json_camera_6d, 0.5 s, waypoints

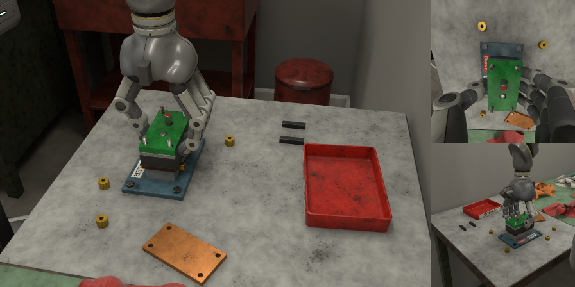R -80 -21 754, 3 80 60, 98 10 -18, 51, tips 0 -38 175, 30 37 178, 0 37 178, -30 37 178. Base. Camera 512, -3 -80 -60
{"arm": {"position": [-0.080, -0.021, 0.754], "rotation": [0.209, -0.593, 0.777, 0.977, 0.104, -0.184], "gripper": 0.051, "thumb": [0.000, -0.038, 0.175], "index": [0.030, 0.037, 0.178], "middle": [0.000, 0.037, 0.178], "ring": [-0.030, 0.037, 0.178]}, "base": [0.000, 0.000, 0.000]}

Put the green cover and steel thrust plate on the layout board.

{"arm": {"position": [-0.081, -0.050, 0.732], "rotation": [0.211, -0.594, 0.777, 0.977, 0.105, -0.185], "gripper": 0.037, "thumb": [0.000, -0.007, 0.165], "index": [0.030, 0.019, 0.174], "middle": [0.000, 0.019, 0.174], "ring": [-0.030, 0.019, 0.174]}, "base": [0.000, 0.000, 0.000]}
